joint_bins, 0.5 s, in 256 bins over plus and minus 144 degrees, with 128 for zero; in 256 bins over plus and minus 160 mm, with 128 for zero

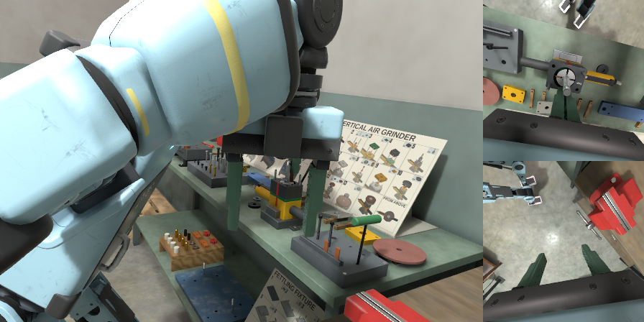R joints 153 78 -89 122 -64 116 -40, 344 -382 258, -1 -1 -100, 100 0 -1, 68. L joints 134 53 -92 116 -77 95 -86, 445 238 156, 0 0 -100, -50 87 0, 2. Torso joints 387. Base. Camera 314 -738 407, -2 97 -24, 100 3 7

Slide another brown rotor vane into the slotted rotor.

128 128 128 128 128 128 128 158 126 128 127 129 126 126 128 0 128 128 128 128
